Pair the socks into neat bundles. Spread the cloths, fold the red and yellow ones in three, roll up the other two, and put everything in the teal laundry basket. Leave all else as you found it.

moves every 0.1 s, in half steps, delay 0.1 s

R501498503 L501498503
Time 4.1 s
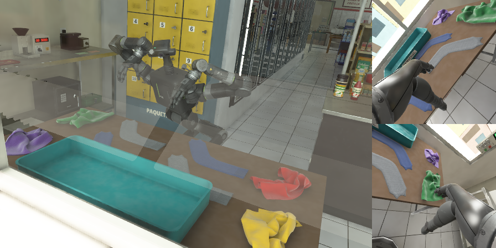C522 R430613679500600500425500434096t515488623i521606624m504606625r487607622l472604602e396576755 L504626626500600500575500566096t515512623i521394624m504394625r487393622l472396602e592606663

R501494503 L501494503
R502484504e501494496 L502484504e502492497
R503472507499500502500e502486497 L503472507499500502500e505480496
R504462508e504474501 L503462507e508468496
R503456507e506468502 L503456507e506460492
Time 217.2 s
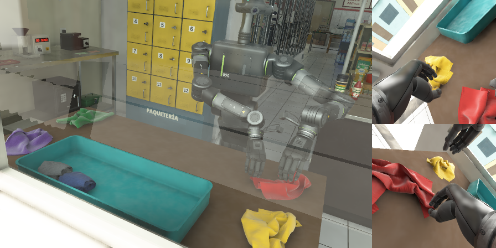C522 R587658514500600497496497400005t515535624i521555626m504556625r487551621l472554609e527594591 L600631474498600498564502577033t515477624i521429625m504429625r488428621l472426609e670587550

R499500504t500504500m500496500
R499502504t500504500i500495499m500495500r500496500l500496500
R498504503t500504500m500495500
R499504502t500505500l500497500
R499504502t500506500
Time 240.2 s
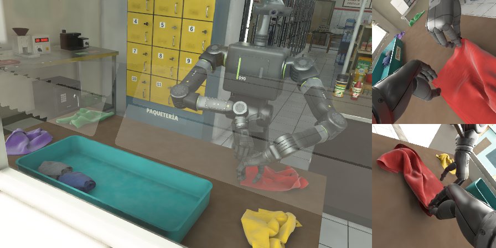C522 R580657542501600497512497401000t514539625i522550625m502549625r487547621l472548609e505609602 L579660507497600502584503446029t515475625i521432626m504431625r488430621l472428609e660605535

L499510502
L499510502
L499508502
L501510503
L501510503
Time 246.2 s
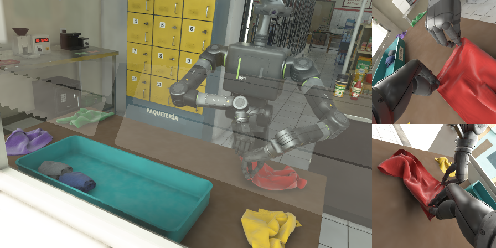C522 R580650542501600497515497401000t514539625i522550625m502549625r487547621l472548609e503606601 L579652507498600501585502448000t514460624i521454624m504450626r488453622l472450610e662603534

R495452504500488500500 L501440506500482500500
R491448506500484500500e478462493 L502440508500480500500
R486446507500484500500 L502440511500478500500
R483444508500484500500 L501442513500478500500
R483444508500484500500 L503442514501478498500e526474498
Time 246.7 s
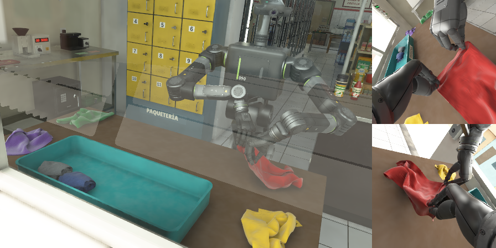C522 R578637543501600497526497403000t514539625i522550625m502549625r487547621l472548609e499598599 L580637508498600501592502461000t514460624i521454624m504450625r488453622l472450610e668598533

R481442511500484500500 L504444515501478498500
R478442511500484500500 L503444517500478500500
R475440512500484500500 L502444518500478500500
R475442512500484500500 L504446519500478500500
R475442512500484500500 L504446519500478500500
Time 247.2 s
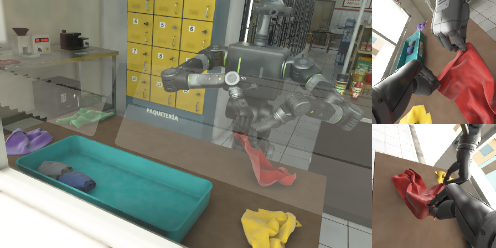C522 R573623545501600497539497408000t514539625i522550625m502549625r487547621l472548609e491588601 L581622512498600501598502481000t514460624i521454624m504450625r488453622l472450610e674592533

R475442512500484500500 L503444521500478500500
R475444515500484500500 L503446521500478500500
R475446515500486500500 L504448522500478500500
R475446515500486500500e477464516 L503448524500478500500
R474446516501486498500 L500446524500478500500
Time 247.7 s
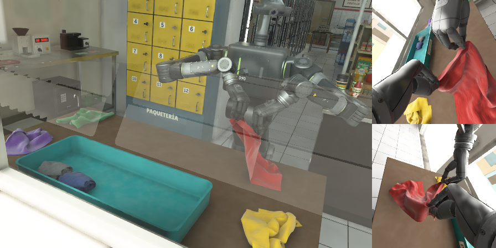C522 R567608548501600497552497414000t514539625i522550625m502549625r487547621l472548609e485580605 L582609516498600500600502501000t515459624i521453624m504450625r488453622l472450610e678587533

R474448516501486498500 L498448528500478500500
R472448517500486500500 L496448531500480500500
R472450517500486500500 L494448534501480498500
R470450519500486500500 L491448538501480498500
R469450520500486500500 L490450539500480500500
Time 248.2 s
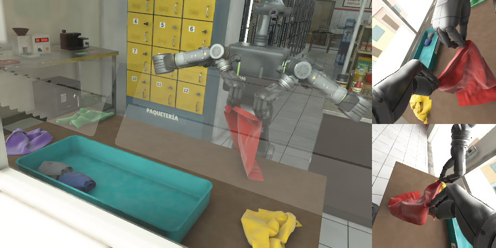C522 R560595552502600498562497422000t514539625i522550625m502549625r487547621l472548609e480572610 L582596523498600500598502520000t515459624i521453624m504450625r488453622l472450610e677582531

R470450523500486500500 L490450544500480500500
R470452523502486501500 L489450545500480500500e470464484
R468450522502486501500 L487450547500480500500
R468450522500486500500 L485452550500480500500
R467454524500488500500 L485452550500480500500
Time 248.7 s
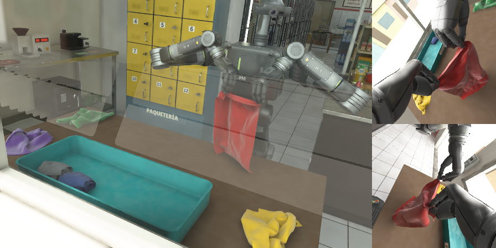C522 R552582557502600498572497430000t514539625i522550625m502549625r487547621l472548609e476567615 L579583534498600500593502538000t515459624i521453624m504450625r488453622l472450610e669574527

R470458523500488500500 L487456547500482500500
R474462521500490500500 L488462543500484500500
R482472517500492500500 L492472533500488500500
R488480511500494500500 L494480523501492498500
R494490506 L498490513501496498500
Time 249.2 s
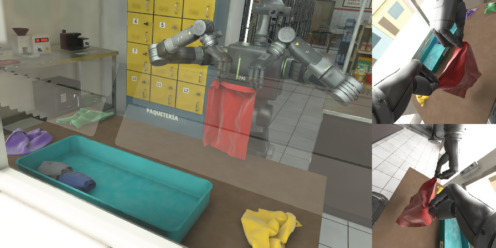C522 R545573561502600498578497437000t514539625i522550625m502549625r487547621l472548609e474564620 L576574544498600499586503551000t515459624i521453624m504451625r488453622l472450610e658565524

hold
hold
hold
R502498504
hold
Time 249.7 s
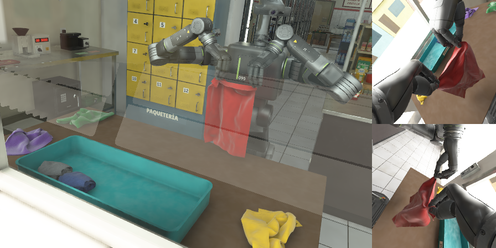C522 R544571562502600498579497439000t514539625i522550625m502549625r487547621l472548609e473564620 L576572546499600500585501553000t515459624i521453624m504451625r488453622l472450610e656563523

hold
hold
hold
hold
hold
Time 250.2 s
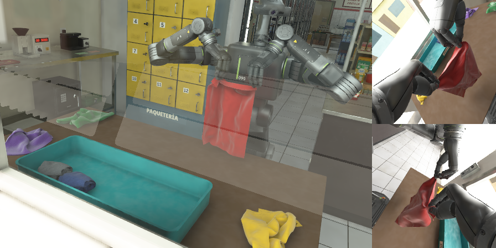C522 R544571563502600498579497439000t514539625i522550625m502549625r487547621l472548609e473564621 L576572546498600500585501553000t515459624i521453624m504451625r488453622l472450610e656563523

hold
hold
hold
hold
hold
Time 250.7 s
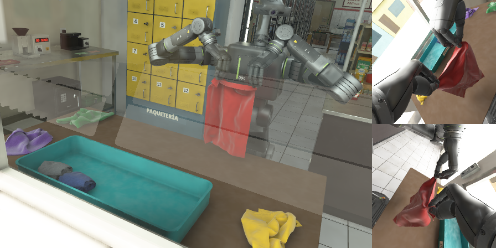C522 R544571562502600498579497439000t514539625i522550625m502549625r487547621l472548609e473564621 L576572546499600500585501553000t515459624i521453624m504451625r488453622l472450610e656563523

hold
hold
hold
hold
hold
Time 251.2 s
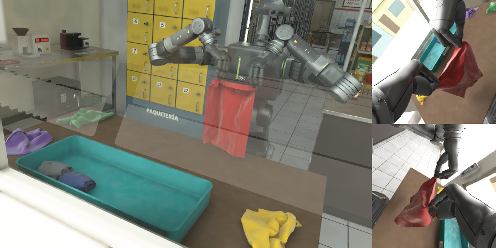C522 R544571562502600498579497439000t514539625i522550625m502549625r487547621l472548609e473564621 L576572546499600500585501553000t515459624i521453624m504451625r488453622l472450610e656563523

hold
hold
hold
hold
hold
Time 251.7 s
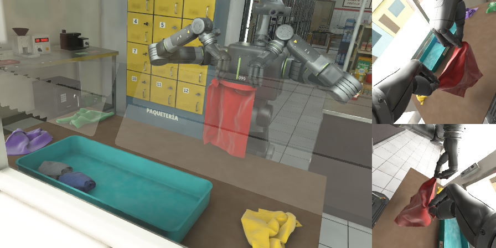C522 R544571562502600498579497439000t514539625i522550625m502549625r487547621l472548609e473564621 L576572546499600500585501553000t515459624i521453624m504451625r488453622l472450610e656563523

hold
hold
hold
hold
hold
hold
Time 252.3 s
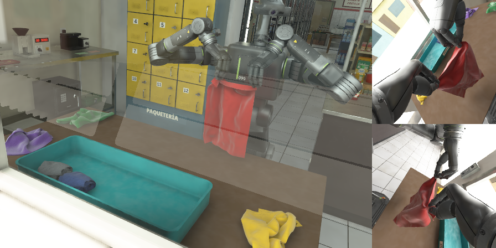C522 R544571562502600498579497439000t514539625i522550625m502549625r487547621l472548609e473564621 L576572546498600500585501553000t515459624i521453624m504451625r488453622l472450610e656563523

hold
hold
hold
hold
hold
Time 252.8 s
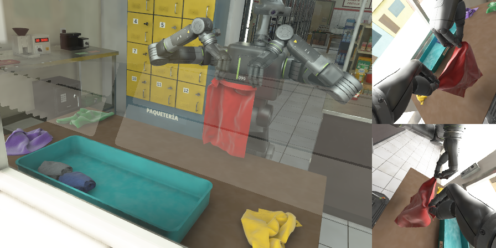C522 R544571562502600498579497439000t514539625i522550625m502549625r487547621l472548609e473564621 L576572546498600500585501553000t515459624i521453624m504451625r488453622l472450610e656563523

hold
hold
hold
hold
hold
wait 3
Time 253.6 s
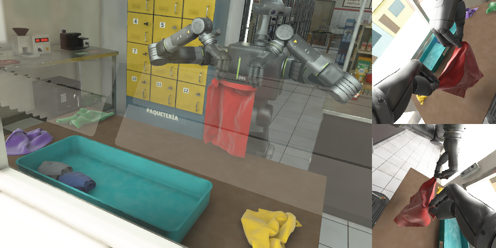C522 R544571562502600498579497439000t514539625i522550625m502549625r487547621l472548609e473564621 L576572546498600500585501553000t515459624i521453624m504451625r488453622l472450610e656563523

hold
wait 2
B495496500
B485487500
L500496507 B473476500
L496492517497500501500 B464467500
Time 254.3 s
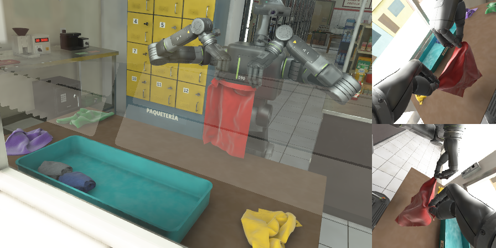C522 R544572565502600499579498439000t514539625i522550625m502549625r487547621l472548609e473564624 L575573549498600501585501553000t515459624i521453624m504451625r488453622l472450610e655563527

B459463500
B460464500
B466469500
B475478500
B487489500
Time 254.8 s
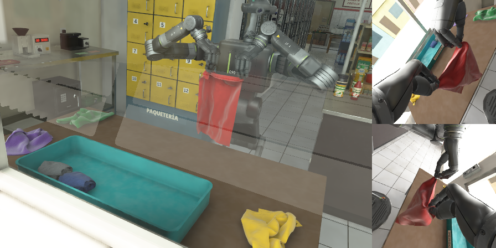C522 R536571595503600497579496439000t514539625i522550625m502549625r487547621l472548609e466564649 L567572578498600499585502553000t515459624i521453624m504451625r488453622l472450610e649563552

hold
R503500488
hold
L498498506
hold
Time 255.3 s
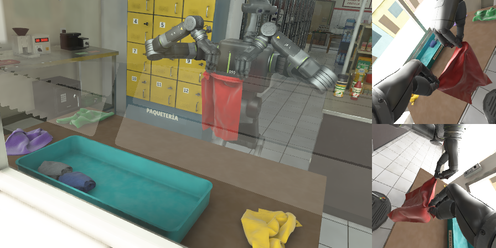C522 R536572594502600499579497439000t514539625i522550625m502549625r487547621l472548609e465564653 L568572577498600500585502553000t515459624i521453624m504451625r488453622l472450610e648563556

hold
hold
hold
hold
hold
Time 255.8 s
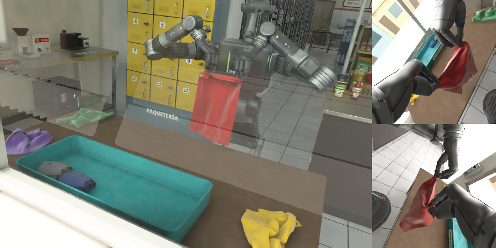C522 R536571595502600498579497439000t514539625i522550625m502549625r487547621l472548609e465564653 L567572579498600499585502553000t515459624i521453624m504451625r488453622l472450610e648563556

hold
hold
hold
hold
hold
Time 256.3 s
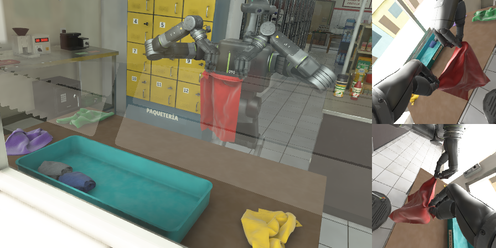C522 R536571595502600498579497439000t514539625i522550625m502549625r487547621l472548609e465564653 L567572579498600499585502553000t515459624i521453624m504451625r488453622l472450610e648563556

hold
hold
hold
hold
hold
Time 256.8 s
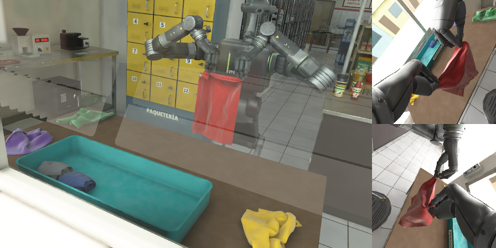C522 R536571595502600498579497439000t514539625i522550625m502549625r487547621l472548609e465564653 L567572579498600499585502553000t515459624i521453624m504451625r488453622l472450610e648563556

hold
hold
hold
hold
hold
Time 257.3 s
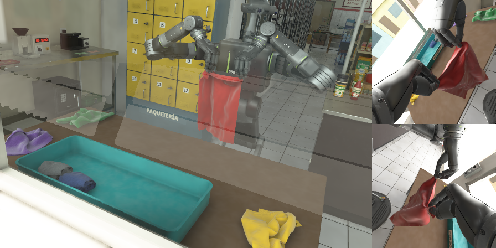C522 R536571595502600498579497439000t514539625i522550625m502549625r487547621l472548609e465564653 L567572579498600499585502553000t515459624i521453624m504451625r488453622l472450610e648563556

hold
hold
hold
hold
hold
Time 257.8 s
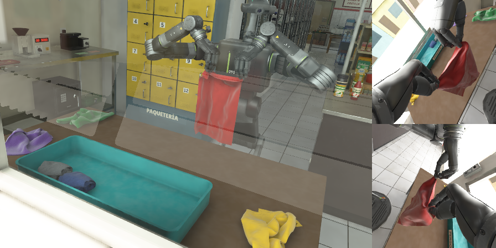C522 R536571595502600498579497439000t514539625i522550625m502549625r487547621l472548609e465564653 L567572579498600499585502553000t515459624i521453624m504451625r488453622l472450610e648563556

hold
hold
hold
hold
hold
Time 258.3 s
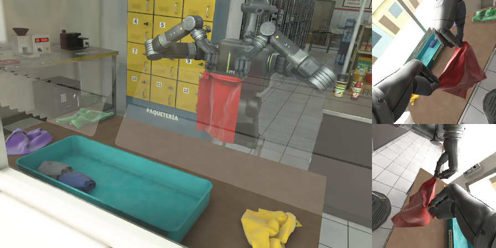C522 R536571595502600498579497439000t514539625i522550625m502549625r487547621l472548609e465564653 L567572579498600499585502553000t515459624i521453624m504451625r488453622l472450610e648563556

hold
hold
hold
hold
hold
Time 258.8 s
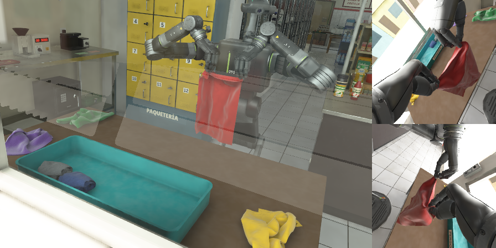C522 R536571595502600498579497439000t514539625i522550625m502549625r487547621l472548609e465564653 L567572579498600499585502553000t515459624i521453624m504451625r488453622l472450610e648563556

hold
hold
hold
hold
hold
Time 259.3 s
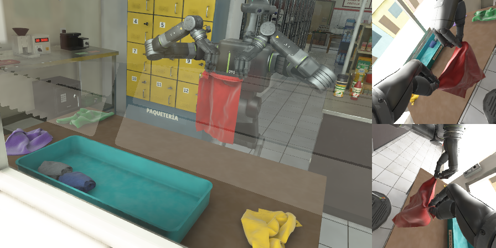C522 R536571595502600498579497439000t514539625i522550625m502549625r487547621l472548609e465564653 L567572579498600499585502553000t515459624i521453624m504451625r488453622l472450610e648563556

hold
hold
hold
hold
hold
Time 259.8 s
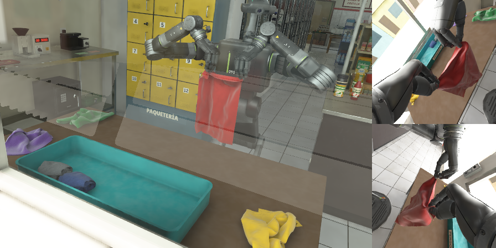C522 R536571595502600498579497439000t514539625i522550625m502549625r487547621l472548609e465564653 L567572579498600499585502553000t515459624i521453624m504451625r488453622l472450610e648563556

hold
hold
hold
hold
hold
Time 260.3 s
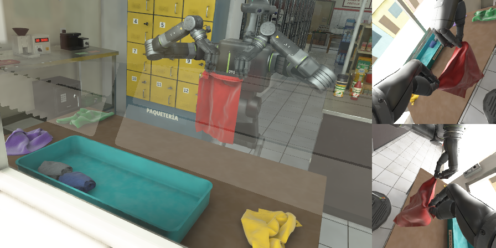C522 R536571595502600498579497439000t514539625i522550625m502549625r487547621l472548609e465564653 L567572579498600499585502553000t515459624i521453624m504451625r488453622l472450610e648563556

hold
hold
hold
hold
hold
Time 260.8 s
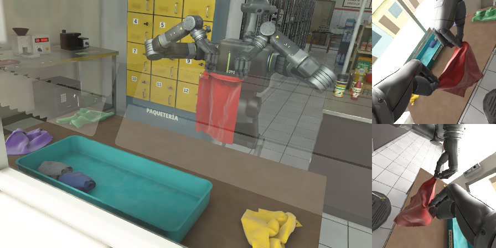C522 R536571595502600498579497439000t514539625i522550625m502549625r487547621l472548609e465564653 L567572579498600499585502553000t515459624i521453624m504451625r488453622l472450610e648563556

hold
hold
hold
hold
R507504514 L505502513503502495500e504486501
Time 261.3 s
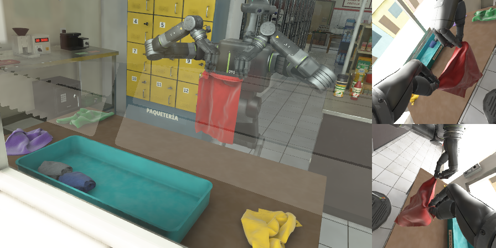C522 R536571595502600498579497439000t514539625i522550625m502549625r487547621l472548609e465564653 L567572579498600499585502553000t515459624i521453624m504451625r488453622l472450610e648563556

R513512528500502500500 L512510525506502487500e506470502
R517522543500504500500 L517518538511502481500e496468502
R519530547500504500500 L517526543513504477500e494470501
R513538538500504500500 L514534533514504476500e493482500
R509544523 L508540520515502478500
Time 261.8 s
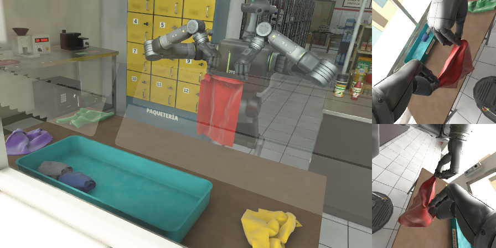C522 R539577603502600498577497437000t514539625i522550625m502549625r487547621l472548609e463565657 L571577586513599507585486551000t515459624i521453624m504451625r488453622l472450610e648557557

R505546513500502500500 L505544511511502483500
R504554508 L503554507508500488500
R503558507500504500500 L504560505505500489500
R503560507 L504562505506500487500
R503562507500502500500 L502564504508500488500
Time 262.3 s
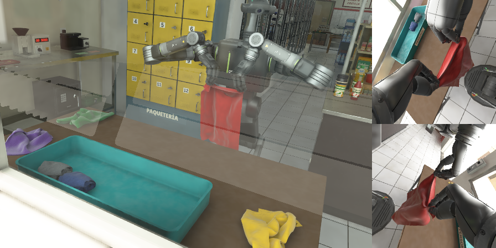C522 R540591606502600498576497435000t514539625i522550625m502549625r487547621l472548609e462572662 L573591589526595515582470548000t515459624i521453624m504450625r488453622l472450610e646561556

R502564504500502500500 L501566503507500490500
R503562502 L499564502506500492500
R503562502500502500500 L502562501503500492500
R502562501 L502562501
R498562499500502500500 L500562500500498500500
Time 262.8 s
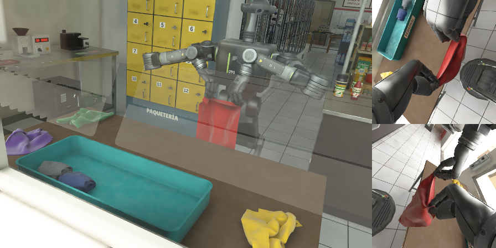C522 R541608607502600499575497433000t514539625i522550625m502549626r487547621l472548609e462582667 L573608589535592520579460546000t515459624i521453625m504450626r488453622l472450610e645571556

R498564496500502500500 L499564497
R498564496 L499564494499498502500
R497564493500502500500 L498564492
R496560492e505524513 L497560491498498503500
R495560489499502502500e505520511 L497558491
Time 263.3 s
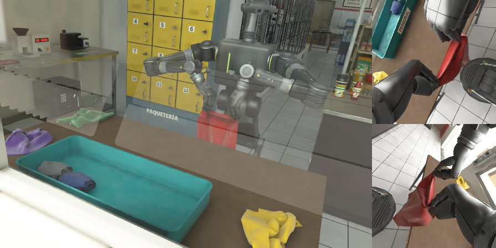C522 R540625605502600499573498432000t514539625i522550625m502549626r487547621l472548609e463590672 L572625588534592520579461548000t515459624i521453625m504450626r488453622l472450610e647581558

R495554489499502502500 L495554489498498503500e507536512
R495550487500502500500 L495550489498498503500
R493544486498502499500 L495546487497496505500
R490542479498504499500 L490540479496496507500
R486538471 L487538472494496508500
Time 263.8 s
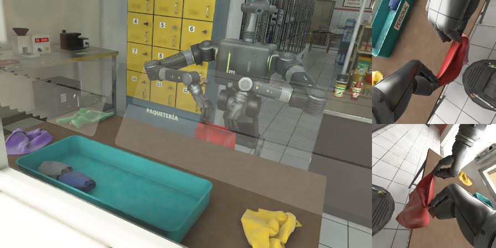C522 R538639602502600498572497431000t514539625i522550625m502549626r487547621l472548609e465596674 L570639584530593519579464550000t515459624i521453625m504450626r488453622l472450610e650589560

R481538463500502500500 L483538462492496512500
R477534455 L480536455492496512500
R474532449500502500500 L476532450492496512500
R472528445 L474528446492496512500
R472524445499502502500 L474524446492494512500
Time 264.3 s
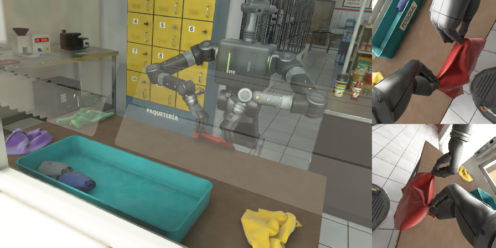C522 R532649590502600499571497430000t514539625i522550625m502549626r487547621l472548609e467599670 L564649573521597515580474555000t515459624i521453625m504450626r488453622l472450610e652594562

R472518445499504502500 L473518448492496512500
R473512448 L475512452492496509500e491502499
R473508450 L476508450492496509500e489498498
R475506452 L476506450494496508500
R476506450 L476506453496498507500
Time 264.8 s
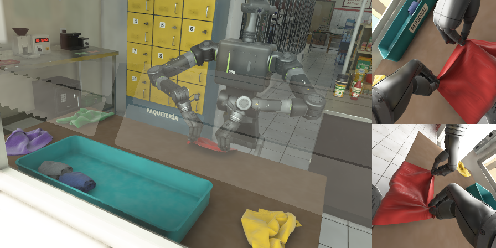C522 R524653576502600499570498428000t514539625i522550625m502549626r487547621l472548609e470601663 L557653559512599509579485559000t515459624i521453625m504450625r488453622l472450610e650595563

R474506449499502502500 L475506452494498506500
R473504450 L475504452493496507500
R473504450498502499500 L473504450494496508500
R474504449498502499500 L476504450494498508500
R473502448e521492459 L474502449494498506500
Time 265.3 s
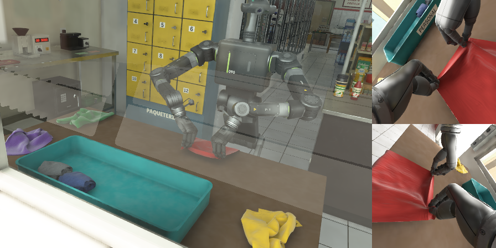C522 R517655563502600498569497427000t514539625i522550625m502549626r487547621l472548609e475601654 L550655545506600505578492562000t515459624i521453625m504450625r488453622l472450610e645597563

R472500445499502502500 L474502446494496506500
R471502447 L473500448494496508500
R474500446500502500500 L473500448494498508500e471498497
R475500452 L476500453494498506500e471494497
R477498455 L479498457494498506500
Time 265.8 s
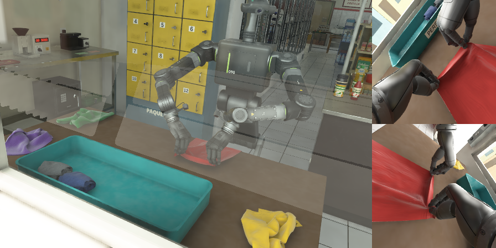C522 R510656548502600499568497426000t514539625i522550625m502549626r487547621l472548609e482600642 L542656531501600501577499563000t515459624i521453625m504450625r488453622l472450610e639597562

R482498469499502502500 L482498469497498505500
R489498478 L489498478498498503500
hold
R498496499 L498496499
hold
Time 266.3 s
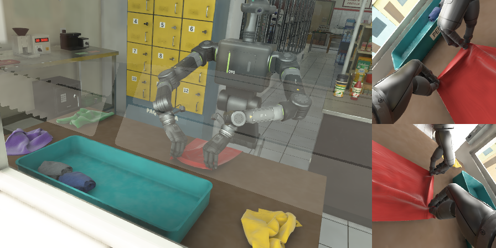C522 R506656541502600498567497426000t514539625i522550625m502549626r487547621l472548609e488598635 L539656524498600499576502565000t515459624i521453625m504450625r488453622l472450610e634596562

hold
hold
hold
hold
hold
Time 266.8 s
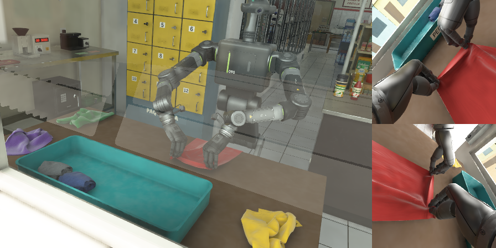C522 R506656541502600498567497426000t514539625i522550625m502549626r487547621l472548609e488598635 L539656524498600499576502565000t515459624i521453625m504450625r488453622l472450610e634596562

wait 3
B501500500
B509500500
L502498501 B522500500
B535500500
B543500500
B545500500
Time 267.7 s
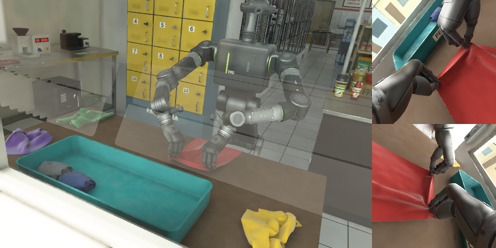C522 R503656535501600498567497426000t514539625i522550625m502549626r487547621l472548609e484598627 L536656518498600498576503565000t515459624i521453625m504450625r488453622l472450610e630597555

B540500500
B528500500
B513500500
hold
hold
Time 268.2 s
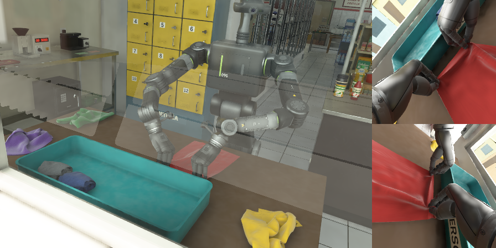C522 R494657518502600499567498426000t514539625i522550625m502549626r487547621l472548609e475598613 L527657501498600499576502565000t515459624i521453625m504450625r488453622l472450610e623596540

hold
L496504495500500500500
hold
hold
hold
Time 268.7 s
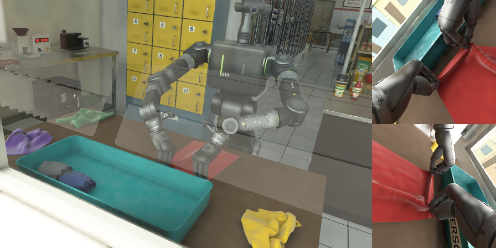C522 R494657519502600498567498426000t514539625i522550625m502549626r487547621l472548609e476598612 L527657502498600498576503565000t515459624i521453625m504450625r488453622l472450610e622597540

hold
hold
hold
hold
hold
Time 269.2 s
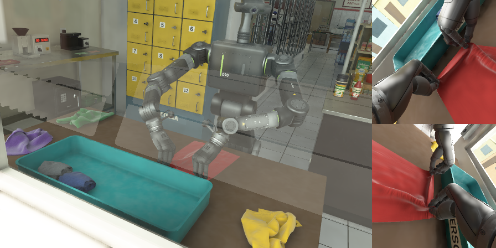C522 R494656519502600498567497426000t514539625i522550625m502549626r487547621l472548609e476598612 L527656502498600498576503565000t515459624i521453625m504450625r488453622l472450610e622597540

hold
R502500501500496500500 L501500503500498500500
R502502501500490500500 L502502501
R502506501500484500500 L503508499500496500500
R502510501500480500500 L506510499500494500500
